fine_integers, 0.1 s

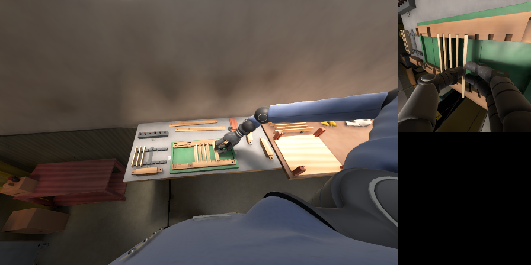R 562 -273 72, 7 60 -80, -15 -78 -60, 0, tips 0 -12 176, 15 10 178, -15 11 177. Base. Head -15 50. Camera 130 -29 838, 61 -16 -77, -26 -97 0
56168,-27343,7249,-24838,2146,-272,1,0,-1210,17571,1517,1020,17766,-1517,1062,17720,0,0,0,-2637,8811

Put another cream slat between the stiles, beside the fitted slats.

56175,-27249,6974,-24709,2123,-186,0,0,1019,16407,1517,-813,16924,-1517,-649,16960,1,4,-1,-2633,8813
